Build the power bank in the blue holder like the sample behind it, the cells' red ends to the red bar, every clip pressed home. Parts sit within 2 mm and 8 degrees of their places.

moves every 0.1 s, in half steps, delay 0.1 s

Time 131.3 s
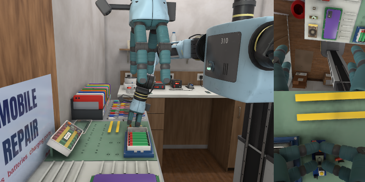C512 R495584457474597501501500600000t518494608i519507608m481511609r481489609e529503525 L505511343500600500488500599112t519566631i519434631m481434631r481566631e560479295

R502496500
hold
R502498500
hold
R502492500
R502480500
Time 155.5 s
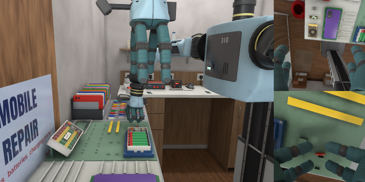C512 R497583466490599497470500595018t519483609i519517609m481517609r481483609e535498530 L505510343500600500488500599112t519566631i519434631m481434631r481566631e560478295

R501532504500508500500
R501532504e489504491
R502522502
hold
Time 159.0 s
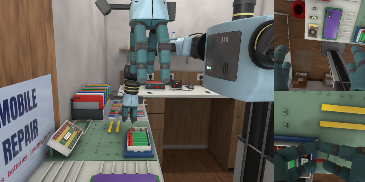C512 R491577445490600500490499599000t519492608i519506608m481513609r481487609e518495514 L505511342500600500488500599112t519566631i519434631m481434631r481566631e560478295

R492512459t500503498
R498512482498504502500t500500501i500501500m500497498r500503498
R499506494t500500501i500501501
hold
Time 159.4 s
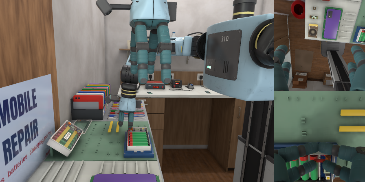C512 R489578436490599500497499600000t519493608i519506607m481513609r481487609e512496505 L505511342500600500488500599112t519566631i519434631m481434631r481566631e561478295

hold
R502500502500500500500t500502499i500497498m500495497r500505497
Rt500503498i500495497m500493496r500507496
R502502502r500507495
R502506502t500499500i500501500m500497498r500503498
R502510500i500501500
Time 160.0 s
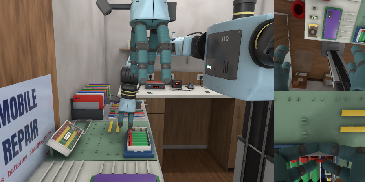C512 R489579436490599500497500600000t519493608i519505607m481513609r481487609e512497505 L505511342500600500488500599112t519566631i519434631m481434631r481566631e561478295

R502514500
R502512500500500498500t500501499i500499499m500496497r500504497
R500508502t500503498i500496498m500494496r500506496
Ri500495497m500493496r500507495
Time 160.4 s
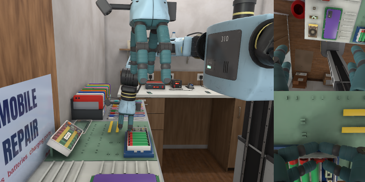C512 R489581436490599500497500600000t519492608i519507608m481513609r481487609e512498504 L505511343500600500488500599112t519566631i519434631m481434631r481566631e561478295

Rt500501499i500498499m500495497r500505497
R500500502i500500499m500495497r500504497
Rt500497500i500504500m500498498r500501498
Rt500493501i500508501m500501499r500498499
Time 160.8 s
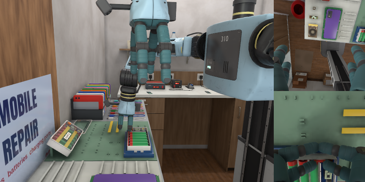C512 R489581436491600500497500600000t519493608i519506607m481513609r481488609e512498504 L505511343500600500488500599112t519566631i519434631m481434631r481566631e561478295

Rt500492502i500509502m500502500r500497500
Rt500494501m500503500
hold
R502496502
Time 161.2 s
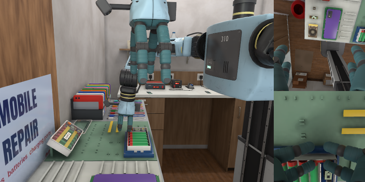C512 R488581436491600500497500600014t519485609i519515609m481515609r481485609e512498504 L505511342500600500488500599112t519566631i519434631m481434631r481566631e561478295

R502492502
hold
R502494500
Rm500499500
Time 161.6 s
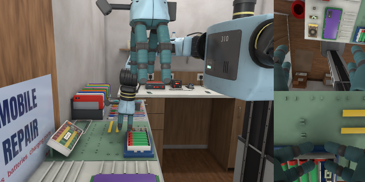C512 R489580436491600500497500600015t519484609i519515609m481516609r481485609e512498505 L505511343500600500488500599112t519566631i519434631m481434631r481566631e561478295

hold
R502498502
hold
Rt500505500i500495500m500495500r500505500
R502500502499500496500
R502500500499500492500t500505500i500495500m500495500r500505500
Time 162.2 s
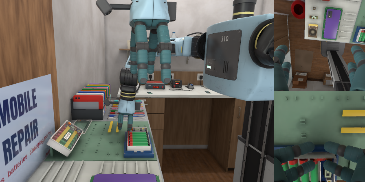C512 R489580436491600500497500600009t519488609i519513609m481512609r481488609e512497505 L505511343500600500488500599112t519566631i519434631m481434631r481566631e561478295

R502502502499500482500t500505500i500495500m500495500r500505500
R502504502500500474500t500505500i500495500m500495500r500505500
R504506501502500467500t500505500i500495500m500495500r500505500
R504506501501500465500t500501500i500499500m500499500r500501500
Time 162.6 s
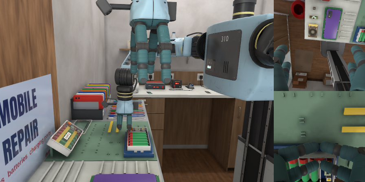C512 R489581436501600500497500600000t519493609i519508609m481508609r481492609e512498504 L505511343500600500488500599112t519566631i519434631m481434631r481566631e561478295

R504502501502500471500t500502499i500497498m500497498r500503498
R504500501501500480500i500497498m500497498
Rt500503498i500496497m500496497r500504497
R502500502t500502499i500497499m500498499r500503499
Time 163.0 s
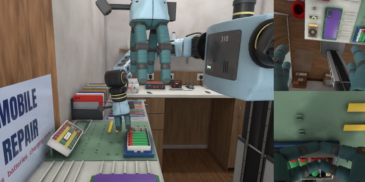C512 R490581436517599501497499600000t519494609i519507609m481506609r481493609e511500501 L505511342500600500488500599112t519566631i519434631m481434631r481566631e561478295

R502506500m500498499
R502514500t500501499r500502499
R502522502i500497498
R502526502
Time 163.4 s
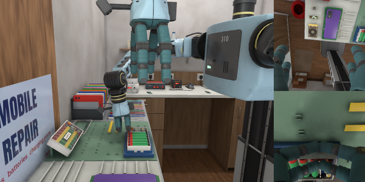C512 R490583436518598501497500600000t519494609i519506609m481506609r481494609e510501500 L505511343500600500488500599112t519566631i519434631m481434631r481566631e561478295

R502530502i500498498
R502532502
R501532504t500501499
Rm500499503r500500503
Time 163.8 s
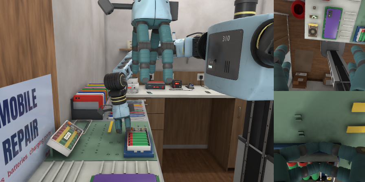C512 R490584436518598501497500600000t519494609i519506609m481506604r481495604e510502500 L506510342500600500488500599112t519566631i519434631m481434631r481566631e561478295

hold
Rm500500504
R501524504m500500505r500499505
Rm500501505
R501518504
R501506504i500499499r500498506
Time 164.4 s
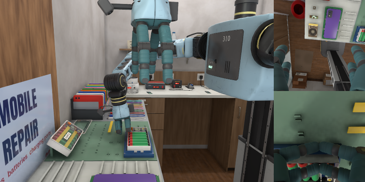C512 R490585436518598501497500600000t519494609i519506609m481506602r481494602e510502499 L506511342500600500488500599112t519566631i519434631m481434631r481566631e560478295

R501494504m500501506
R501482504t500500499
R501476506500502502500i500500499m500503505r500497505
R501472508500506502500t500496500i500503500m500506503r500494503
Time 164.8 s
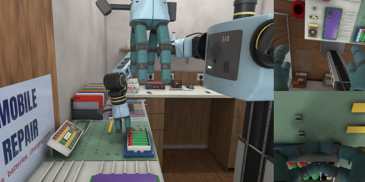C512 R490584436518598501497500600000t519493609i519507609m481507606r481493606e510502500 L505511342500600500488500599112t519566631i519434631m481434631r481566631e560478295

R498474514503516504500t500493501i500507501m500508502r500492502
R495482523505528507500t500492501i500508501m500508501r500492501
R490490532509538509500t500495500i500506500m500505500r500495500
R489496536510544511500t500498500m500502500r500498500e509488519
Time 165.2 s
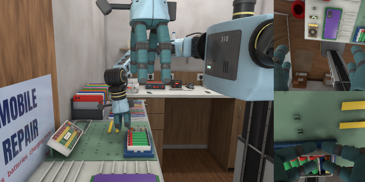C512 R489579438516599501505498600008t519487609i519512609m481514609r481486609e511500503 L505510342500600500488500599112t519566631i519434631m481434631r481566631e561478295

R487498536512546511500i500501500e509484519
R487498536512546511500m500499500r500501500
R489498538512546511500
R489496538512546512500
